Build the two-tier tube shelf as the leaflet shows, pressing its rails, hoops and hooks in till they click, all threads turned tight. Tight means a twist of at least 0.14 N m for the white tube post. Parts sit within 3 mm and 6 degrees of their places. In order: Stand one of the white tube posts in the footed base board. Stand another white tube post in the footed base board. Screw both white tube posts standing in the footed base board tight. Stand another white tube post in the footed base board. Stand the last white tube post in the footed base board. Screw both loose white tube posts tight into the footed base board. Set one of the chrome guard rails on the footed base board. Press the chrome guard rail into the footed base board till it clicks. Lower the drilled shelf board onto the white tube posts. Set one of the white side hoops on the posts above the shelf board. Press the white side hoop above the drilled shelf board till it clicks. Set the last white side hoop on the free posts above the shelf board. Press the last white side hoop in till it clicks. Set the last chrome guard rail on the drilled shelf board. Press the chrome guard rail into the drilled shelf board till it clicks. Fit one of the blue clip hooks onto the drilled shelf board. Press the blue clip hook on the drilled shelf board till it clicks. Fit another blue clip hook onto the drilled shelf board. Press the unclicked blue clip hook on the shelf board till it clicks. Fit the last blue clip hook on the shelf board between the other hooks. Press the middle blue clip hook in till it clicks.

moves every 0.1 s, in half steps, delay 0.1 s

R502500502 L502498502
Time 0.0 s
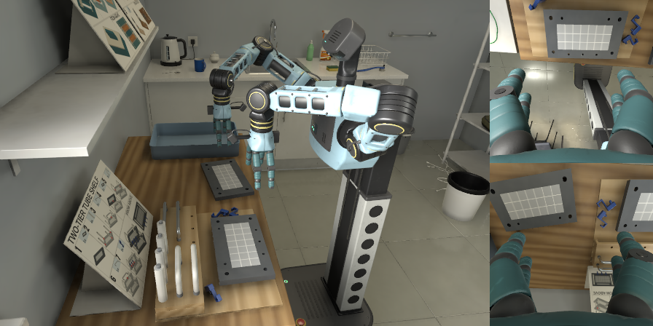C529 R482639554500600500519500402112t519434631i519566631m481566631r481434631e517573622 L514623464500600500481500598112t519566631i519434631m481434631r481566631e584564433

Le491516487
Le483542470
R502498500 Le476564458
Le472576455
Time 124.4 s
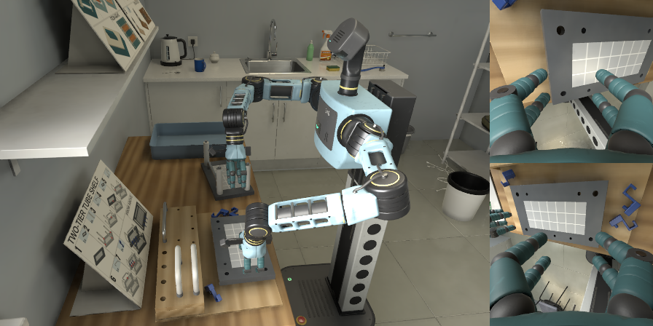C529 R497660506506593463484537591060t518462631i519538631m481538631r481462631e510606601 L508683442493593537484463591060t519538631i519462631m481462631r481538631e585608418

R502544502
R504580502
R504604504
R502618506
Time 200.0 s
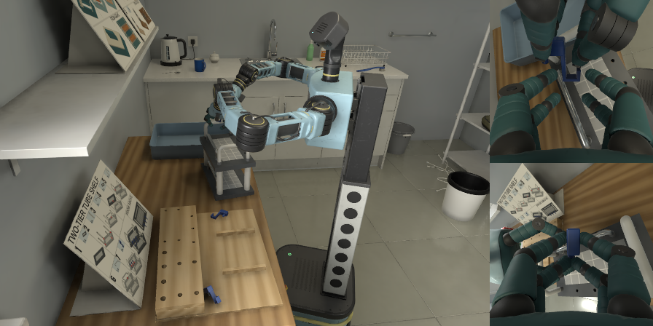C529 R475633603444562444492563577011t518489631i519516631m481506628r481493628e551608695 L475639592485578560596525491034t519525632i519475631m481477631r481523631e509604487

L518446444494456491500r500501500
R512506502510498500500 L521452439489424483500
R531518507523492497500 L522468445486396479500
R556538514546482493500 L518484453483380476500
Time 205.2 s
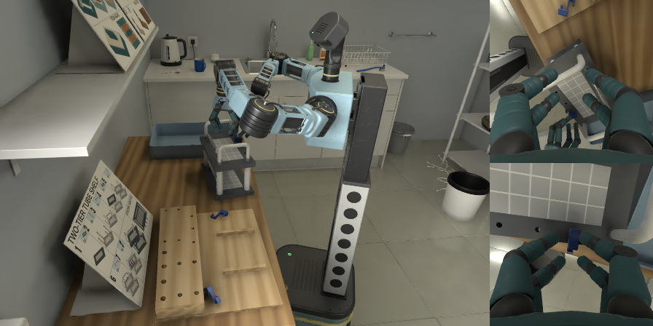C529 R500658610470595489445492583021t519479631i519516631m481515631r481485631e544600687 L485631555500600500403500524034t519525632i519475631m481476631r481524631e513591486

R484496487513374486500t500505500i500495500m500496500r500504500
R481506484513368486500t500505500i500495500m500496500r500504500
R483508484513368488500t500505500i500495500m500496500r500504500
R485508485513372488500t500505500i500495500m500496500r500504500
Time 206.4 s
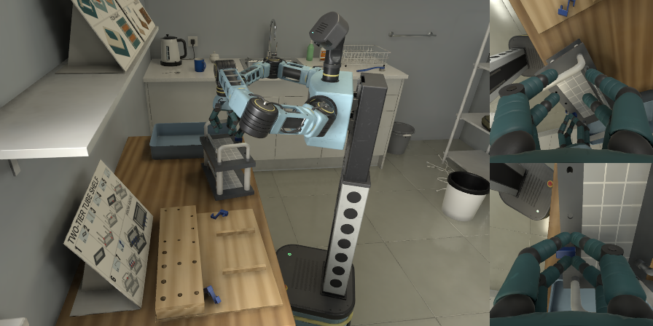C529 R496659605505599485405500469000t519493631i519505631m481506631r481494631e535603677 L484631555500600500403500525034t519525632i519475631m481476631r481524631e513591485

R502504500
R504516501
R504524501r500506498
R504526501i500494498m500494498
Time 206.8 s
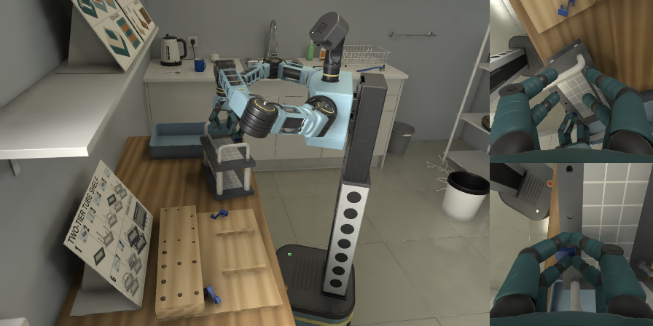C529 R496661605505599485405500469000t519493631i519505631m481506631r481494631e535604677 L484631555500600500403500524034t519525632i519475631m481476631r481524631e513591485

R502522500t500503499r500505498
R502526500i500495498m500495498
R502530500t500503498i500495497
R502534500r500505498
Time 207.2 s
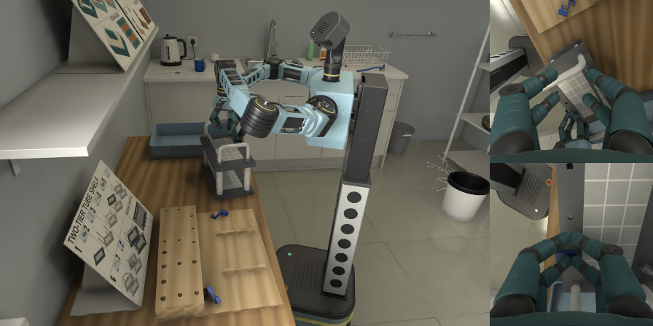C529 R496662605504599486405499469000t519493631i519505631m481506631r481494631e535604677 L485630555500600500403500524034t519525632i519475631m481476631r481524631e513591486

R502536500
R502538500t500503499m500496499
Rm500496499r500505499
R502532502t500502499i500496498
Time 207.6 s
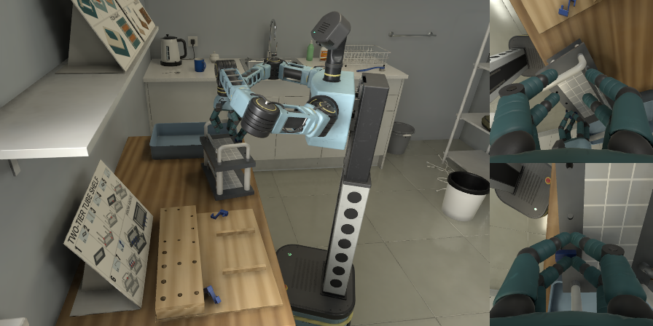C529 R496662605503599487405499469000t519492631i519505631m481506630r481493629e535604676 L485631555500600500403500524034t519525632i519475631m481476631r481524631e513591486

R502522502r500504500
R500510502r500504500
R500496502
R502486502
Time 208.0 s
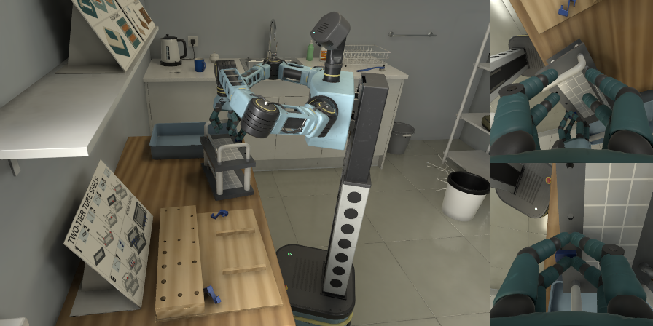C529 R496662605504599487405500469000t519492631i519505631m481506630r481493630e535604676 L485631555500600500403500524034t519525632i519475631m481476631r481524631e513591486

R502478500
R504474501
R506476499
Rr500504498
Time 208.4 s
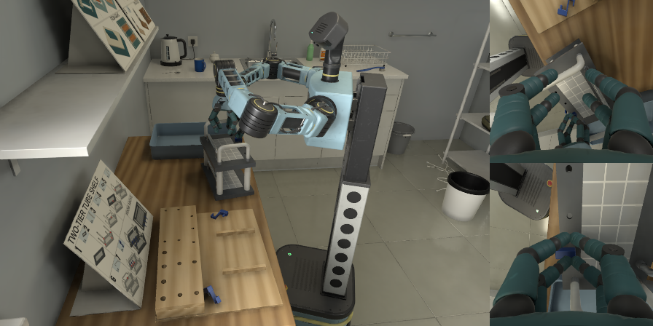C529 R496659605505599486405500469000t519492631i519505631m481506631r481493631e535603677 L484631555500600500403500525034t519525632i519475631m481476631r481524631e513591485

Rm500496498
hold
Rt500502499
Ri500497498
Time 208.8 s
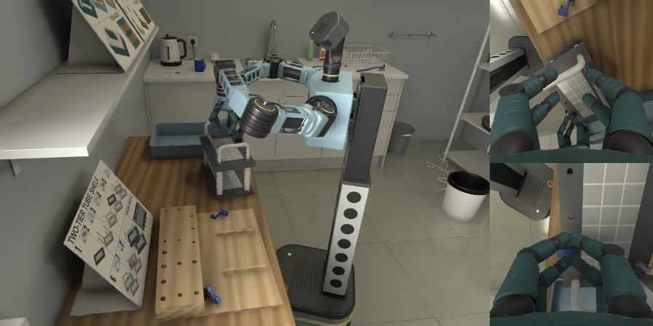C529 R496658605505599485405500469000t519492631i519505631m481506631r481493631e535603677 L484631555500600500403500524034t519525632i519475631m481476631r481524631e513591486

L504502499500498500500t500505499i500495500m500494500r500506500
L504520489500490500500t500516499i500484500m500483500r500517500
L503544476500478500500
L501578457500462500500
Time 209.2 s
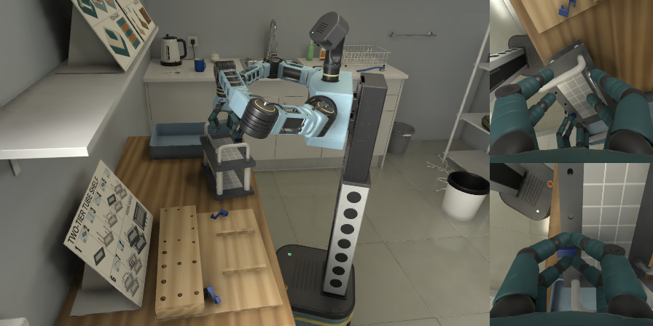C529 R496658605505599485405500469000t519492631i519505630m481506630r481493630e535603677 L485633553500600500402500520057t519538631i519464631m481464631r481536631e514592484

L500604441500448500500r500505500
R502500500r500503498 L501626429500436500500
Rm500497498 L501636425500430500500
L500640422498428500500
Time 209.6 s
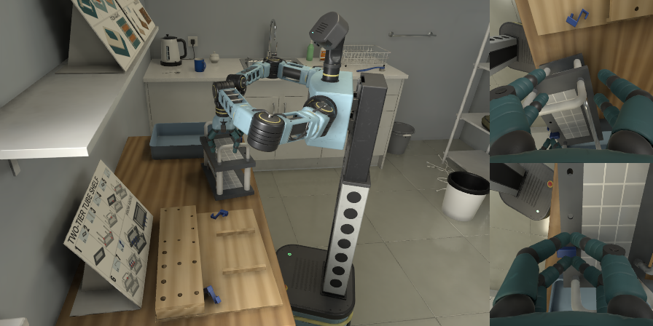C529 R496658605505599485405500469000t519492631i519505630m481506630r481493630e535603677 L484652543500600501401500487065t519541631i519460631m481459631r481541631e521601475

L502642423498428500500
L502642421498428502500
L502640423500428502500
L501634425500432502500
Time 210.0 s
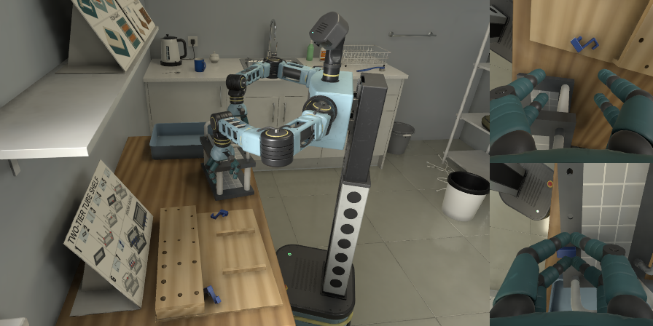C529 R496658605505599485405500469000t519492631i519505630m481506630r481493630e535603677 L484676530500600500414501449065t519541631i519460631m481459631r481541631e528608469

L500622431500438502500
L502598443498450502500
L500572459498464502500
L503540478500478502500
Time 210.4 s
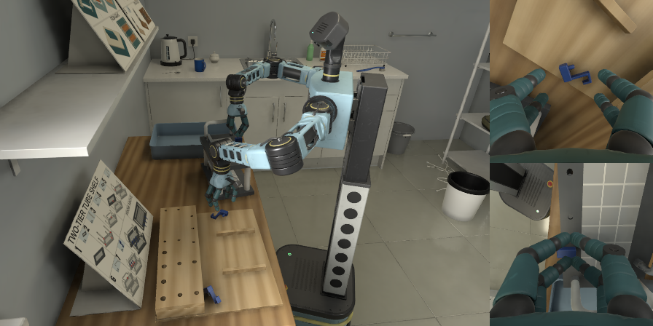C529 R496658605505599485405500469000t519492631i519505630m481506630r481493630e535603677 L483694520500600500434500425065t519541631i519460631m481459631r481541631e532612467

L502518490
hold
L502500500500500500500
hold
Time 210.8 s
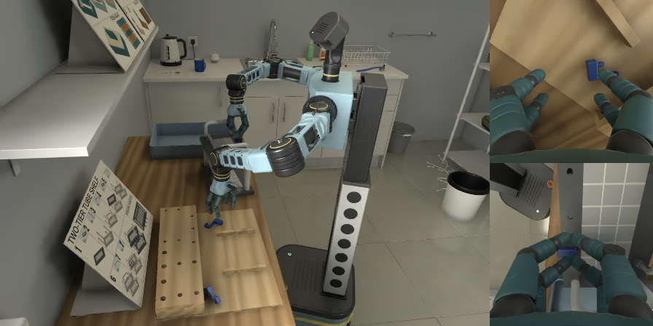C529 R496658605505599485405500469000t519492631i519505630m481506630r481493630e535603677 L483696518500600500438500422065t519541631i519460631m481459631r481541631e532612467

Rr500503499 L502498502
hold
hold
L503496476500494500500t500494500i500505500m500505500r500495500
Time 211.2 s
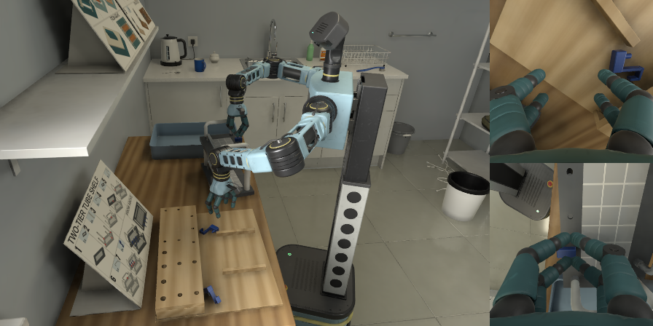C529 R496658605505599485405500469000t519492631i519505630m481506630r481493630e535603677 L483696518500600500437500422065t519541631i519460631m481459631r481541631e532612467

L505496446500486500500
L508494402500474500500t500495500i500505500m500505500r500495500
L511492369500466500500t500495500i500505500m500505500r500495500
L512490345500460500500t500495500i500505500m500505500r500495500e590496470
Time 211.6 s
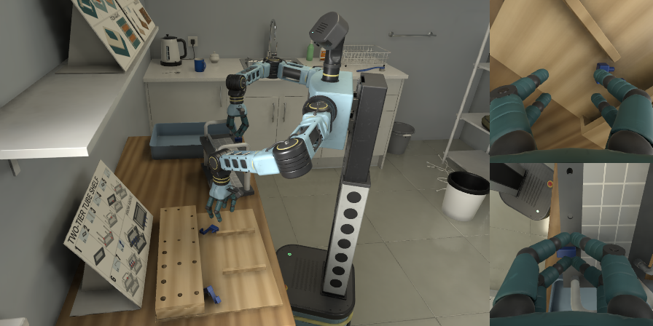C529 R496658605505599485405500469000t519492631i519505630m481506630r481493630e535603677 L484696506500600501447501415053t519534631i519465631m481464631r481535631e541611463

Re500496500 L512490335498456500500t500495500i500505500m500505500r500495500e586500477
L511490331498456500500t500495500i500505500m500505500r500495500e577504481
L513490331498456500500t500496500i500505500m500505500r500495500e564504489
L513490329498456500500t500495500i500505500m500505500r500495500e551504492
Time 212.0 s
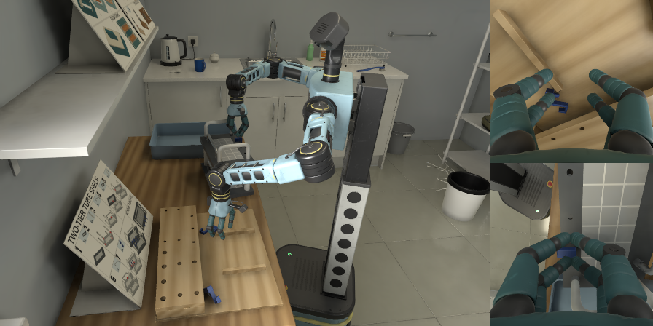C529 R496658605505599485405500469000t519492631i519505630m481506630r481493630e535603677 L485694478500600501469501405042t519528631i519470631m481470631r481530631e554612459

L513488327498454502500t500496500i500505500m500505500r500495500
L513490327498454502500t500496500i500506500m500505500r500495500
L511488329498454502500t500496500i500506500m500505500r500495500
Rr500504499 L510488335498458500500t500496500i500506500m500505500r500495500
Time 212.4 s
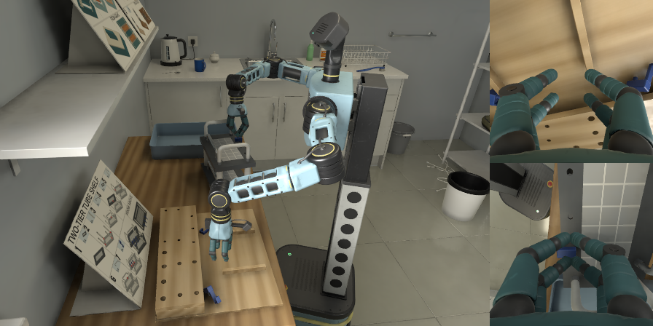C529 R496658605505599485405500469000t519492631i519505630m481506630r481493630e535603677 L487693453500600501491501400032t519524631i519476631m481475631r481525631e559612459

L509488349498460500500t500496500i500506500m500505500r500495500
L507490377496468499500t500496500i500506500m500505500r500495500
Rm500496499 L507492409496476501500t500496500i500506500m500505500r500495500
L505494448496486501500t500496500i500506500m500505500r500495500
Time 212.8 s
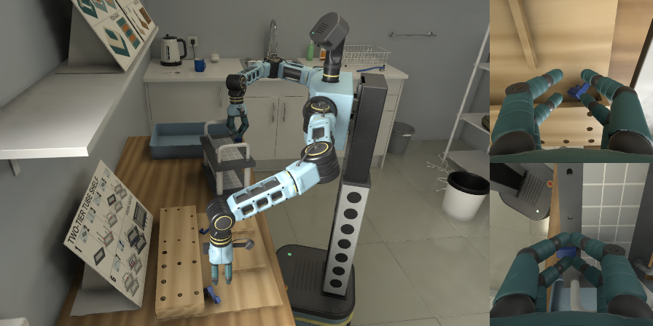C529 R496658605505599485405500469000t519492631i519505630m481507630r481494630e536603677 L488691428500600501514501401018t519518631i519484631m481481631r481518631e554611459

L503496476t500496500i500506500m500505500r500495500
Lt500496500i500506500m500505500r500495500
Lt500496500i500506500m500505500r500495500
Lt500496500i500506500m500505500r500495500
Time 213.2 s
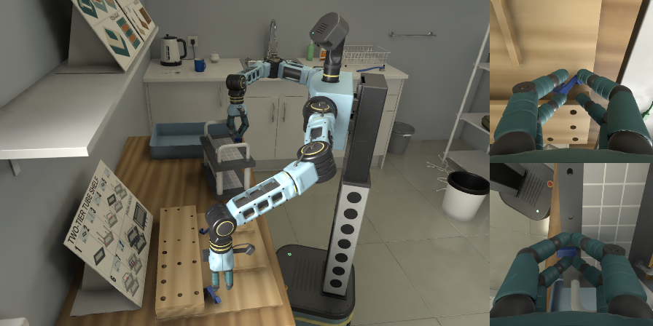C529 R496658605505599485405500469000t519492631i519505630m481506630r481493630e536603677 L489691424500600500517500401007t519513631i519490631m481487631r481513631e553611459

Lt500496500i500506500m500505500r500495500
Lt500496500m500505500r500495500
Lt500496500m500505500r500495500
L501498504t500496500m500505500r500496500
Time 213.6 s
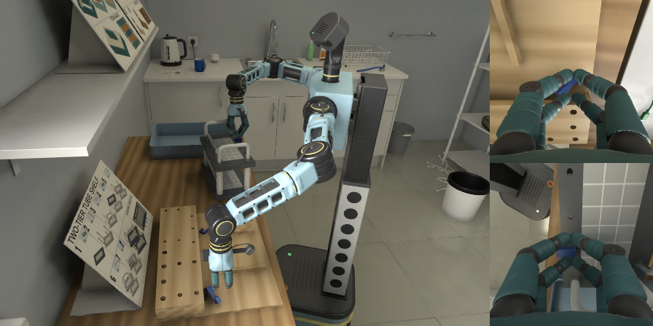C529 R496658605505599485405500469000t519492630i519505630m481506630r481493630e536603677 L488691425500600500517500401000t519509631i519495632m481492631r481507631e553611459

Lt500495500r500497500
Lt500497499i500506497m500506498r500494498
Lt500496498i500507497m500507497r500492497
Rr500503498
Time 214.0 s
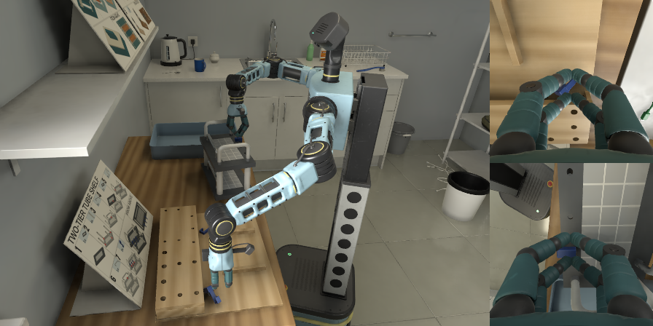C529 R496658605505599485405500469000t519492631i519505630m481506630r481493630e536603677 L488691425500600500517500401000t519507631i519495632m481494632r481506632e553611459

Rm500497498
hold
L504504501
Rm500497499r500503499 L504520499498498500500
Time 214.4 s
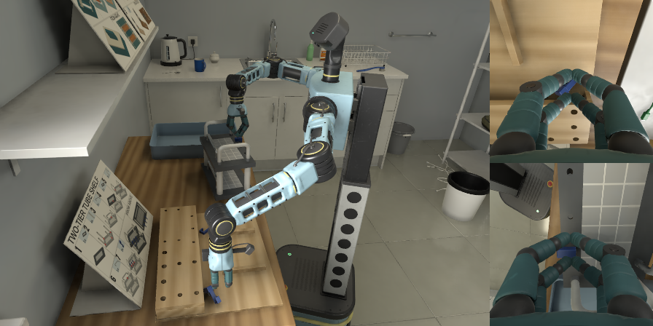C529 R496658605505599485405500469000t519492631i519505630m481506630r481493630e536603677 L488691425500600500517500401000t519507631i519495632m481494632r481506632e553611459

L504530499i500506497m500506497r500494497
L502534498
L504530501t500497499
L502526500i500505497m500505497
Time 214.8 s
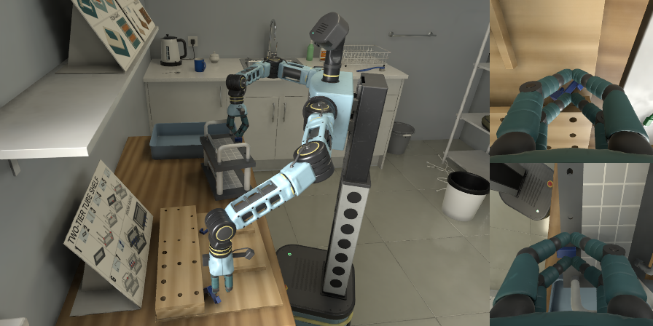C529 R496658605505599485405500469000t519492631i519505630m481507630r481493630e536603677 L489697424500600499517499402000t519507631i519495632m481494631r481506632e550612460

L508518502
L516510501t500497498
L525504499
Rm500496499 L533502499t500498499m500505498r500496498
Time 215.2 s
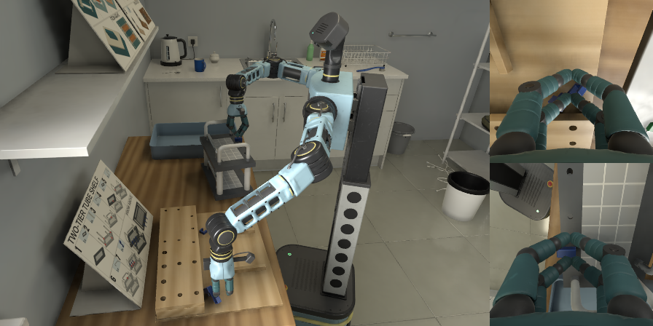C529 R496658605505599485405500469000t519492631i519505630m481507630r481493630e536603677 L489699424500600499517499402000t519507631i519494631m481494631r481505631e550612460

Rr500504499 L533502497i500505498e529506498
L531500498m500505498
L525496499r500496498
L516492501m500504498
